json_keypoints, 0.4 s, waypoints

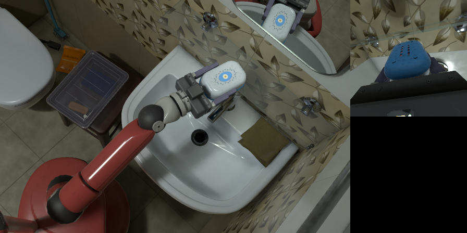R 277 -509 1141, 48 -87 6, 87 48 1, 78. Camera -131 -268 2046, 32 -11 -94, -4 -99 10
{"arm": {"points": [219.4, -403.9, 1134.6, 234.5, -532.5, 1141.2, 320.4, -484.9, 1141.7]}}

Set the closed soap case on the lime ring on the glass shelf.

{"arm": {"points": [240.5, -472.4, 1124.7, 269.5, -597.0, 1135.4, 345.1, -545.8, 1136.4]}}
